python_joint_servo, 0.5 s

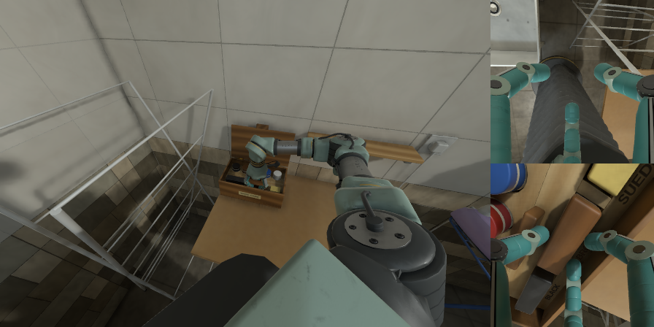R joints 60 63 -75 100 -140 96 62, 462 -412 102, 6 -8 -99, -58 81 -10, 39, tips 0 -37 147, 20 12 145, -19 13 145. L joints 146 65 -101 128 -103 124 2, 332 299 500, 26 0 -97, 91 -34 24, 55, tips 0 35 147, 30 -18 147, -31 -18 147. Torso joints 479. Base. Head -38 42. Camera 91 -52 702, 58 -46 -67, -61 -79 0
right.servo_j([1.041, 1.104, -1.312, 1.745, -2.452, 1.675, 1.089])
right.gripper.move(0.039)
right.move_thumb(0.000, -0.037, 0.147)
right.move_index(0.020, 0.012, 0.145)
right.move_middle(-0.019, 0.013, 0.145)
left.servo_j([2.553, 1.126, -1.766, 2.241, -1.799, 2.160, 0.028])
left.gripper.move(0.055)
left.move_thumb(0.000, 0.035, 0.147)
left.move_index(0.030, -0.018, 0.147)
left.move_middle(-0.031, -0.018, 0.147)
torso.move(0.479)
base.move(0.000, 0.000, 0.000)
head.move(-0.662, 0.735)

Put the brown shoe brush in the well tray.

right.servo_j([1.131, 1.133, -1.312, 1.794, -2.448, 1.781, 1.048])
right.gripper.move(0.045)
right.move_thumb(0.000, -0.033, 0.147)
right.move_index(0.025, 0.016, 0.146)
right.move_middle(-0.024, 0.016, 0.146)
